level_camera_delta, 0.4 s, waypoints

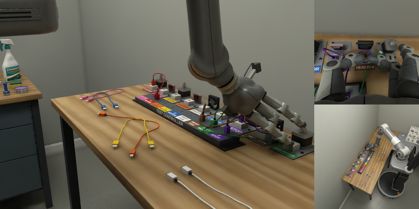R 305 324 812, 66 69 28, 45 -7 -89, 5, tips 0 -16 159, 30 97 175, 0 12 161, -30 97 175. Base. Camera 378, 0 31 95, 100 1 0

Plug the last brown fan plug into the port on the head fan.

R503513501500500500495t500528479i500499501m500460465r500499501
